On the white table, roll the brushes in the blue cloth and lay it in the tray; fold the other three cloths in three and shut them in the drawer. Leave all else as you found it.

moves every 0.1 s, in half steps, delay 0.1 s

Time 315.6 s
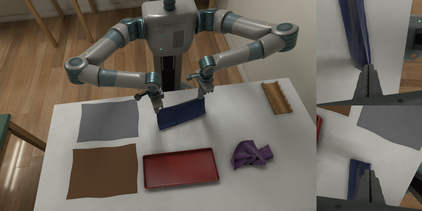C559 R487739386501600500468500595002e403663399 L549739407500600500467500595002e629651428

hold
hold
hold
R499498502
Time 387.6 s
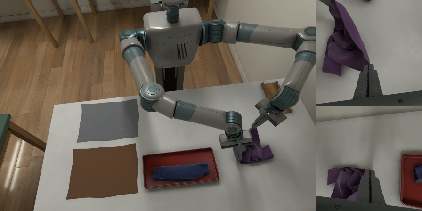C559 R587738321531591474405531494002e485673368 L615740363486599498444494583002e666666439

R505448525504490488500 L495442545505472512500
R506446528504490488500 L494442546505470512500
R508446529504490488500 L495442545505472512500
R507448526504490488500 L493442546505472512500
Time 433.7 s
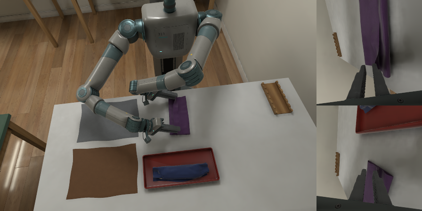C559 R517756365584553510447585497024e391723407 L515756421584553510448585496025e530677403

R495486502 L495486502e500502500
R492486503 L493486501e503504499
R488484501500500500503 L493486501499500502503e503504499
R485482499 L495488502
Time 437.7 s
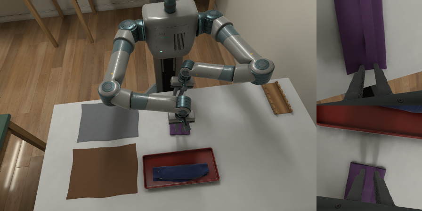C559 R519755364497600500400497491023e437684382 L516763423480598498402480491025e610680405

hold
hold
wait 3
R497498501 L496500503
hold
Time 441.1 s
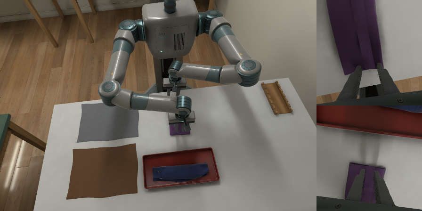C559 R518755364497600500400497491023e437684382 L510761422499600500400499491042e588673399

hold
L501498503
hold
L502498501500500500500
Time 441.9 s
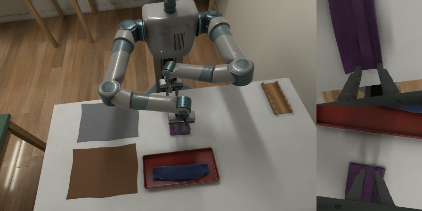C559 R518755364497600500400497491023e437684382 L510761422505600501400505491042e585672398

L501510503499500506500
L501512503499500506500
L501510503499500506500
L501508503
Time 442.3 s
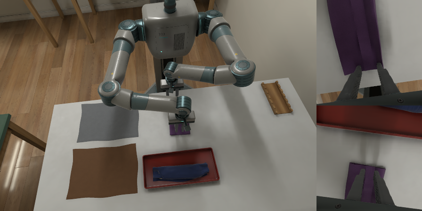C559 R518755364497600500400497491023e437684382 L510763422502600500400502491042e587674398

L501506503500500504500
hold
hold
hold
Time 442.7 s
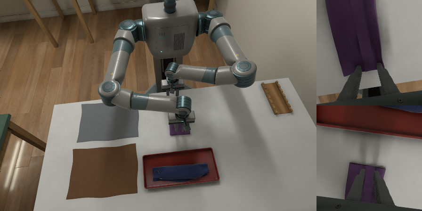C559 R518755364497600500400497491023e437684382 L510764422500600500400500491042e589675398

L499498502
hold
L499498502500500500495
hold
hold
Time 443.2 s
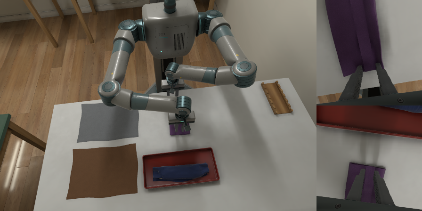C559 R518755364497600500400497491023e437684382 L510764422500600501400500491037e589675398

hold
L499498502500500500495
hold
L499498502500500500495
hold
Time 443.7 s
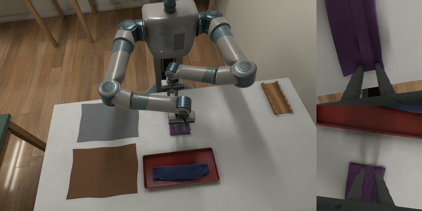C559 R518755364497600500400497491023e437684382 L510764422500600501400500491027e588675398

L499500502498500499497
hold
hold
L499498502500500500500
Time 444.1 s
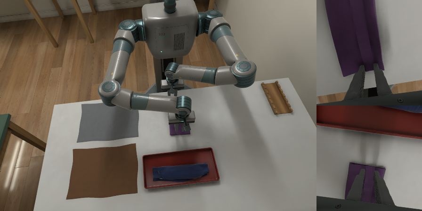C559 R518755364497600500400497491023e437684382 L510764422500600500400500491024e588675398

hold
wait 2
L499498502500500500497
L499498502499500497504
L496498503500500496500e487492498
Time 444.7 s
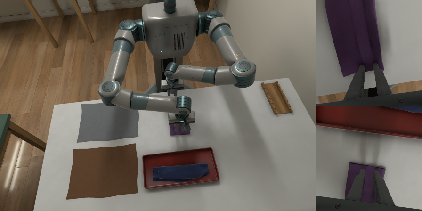C559 R518755364497600500400497491023e437684382 L510764422500600500400500491018e588675398

L496498503501500494497
L495498502
L496498503501500494497
L496498503
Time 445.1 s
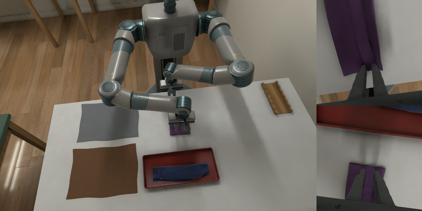C559 R518755364497600500400497491023e437684382 L509764422503600501400503491015e585674398

L497498501500500496500
hold
hold
hold
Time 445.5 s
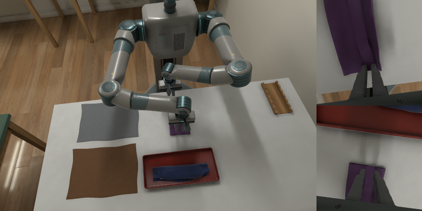C559 R518755364497600500400497491023e437684382 L509764422505600501401505491012e583673398

L498500504500500500497
L496500503500500500490
L496498503500500500497
L495498502
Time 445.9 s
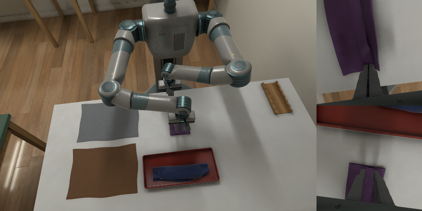C559 R518755364497600500400497491023e437684382 L508764422505600501401505491002e582673398

hold
hold
hold
L499498502
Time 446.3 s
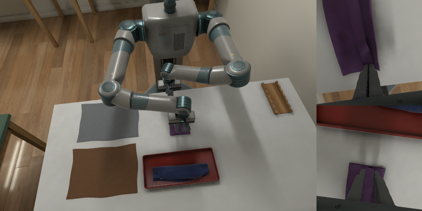C559 R518755364497600500400497491023e437684382 L507764422505600501401505491003e582673398

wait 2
L499496502
L496492503
L496488503
L496484503
L496482503
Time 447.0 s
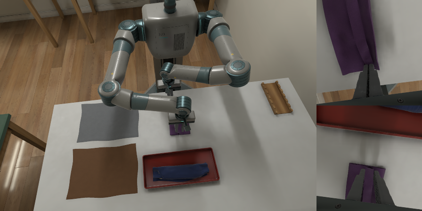C559 R518755364497600500400497491023e437684382 L507762422505600501401505491003e581672398

L496482503
L496484503
L496488503
hold
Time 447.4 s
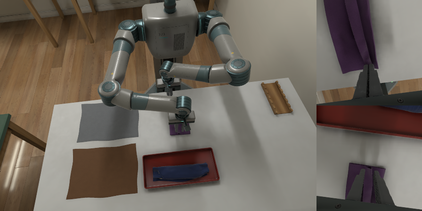C559 R518755364497600500400497491023e437684382 L506760422505600501401505491003e581671398

hold
hold
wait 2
L501494503
L501488503
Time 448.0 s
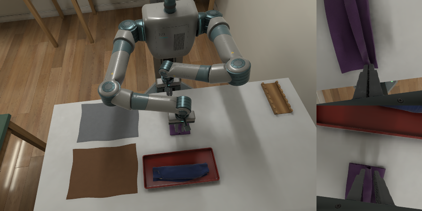C559 R518755364497600500400497491023e437684382 L506759422505600501401505491003e581670398

L502482501499500497500
L502478501500500496500
L502476501
L502476501501500494500
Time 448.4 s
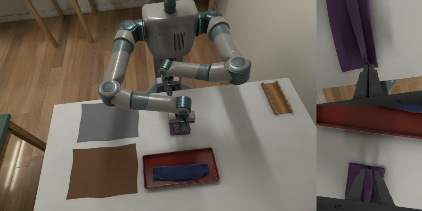C559 R518755364497600500400497491023e437684382 L506756422507600501401507491003e580668398

L502476501
L503478504500500496500
L503480504500500496500
L502484501
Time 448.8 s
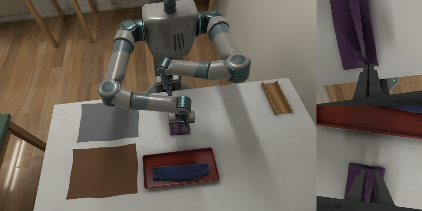C559 R518755364497600500400497491023e437684382 L507753422509600501401509491003e579665399

hold
hold
L501496503
hold
L501498503
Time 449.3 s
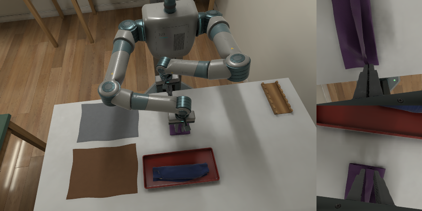C559 R518755364497600500400497491023e437684382 L507752422510599501401510491003e578664399

hold
R501498503500500500504
R501506503
R500516504500500500506
R500526504
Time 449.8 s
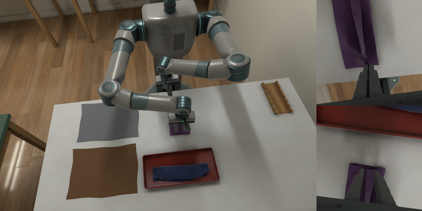C559 R518756364497600500400497491031e437684382 L507752422510599501401510491003e578664399

R502530505
R502528505
R503524504
R501520503
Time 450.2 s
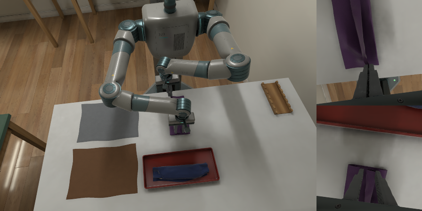C559 R518760364497600500400497491031e438687382 L507752422510599501401510491003e578664399

R499516502
R499514502
R499510502
R501508503
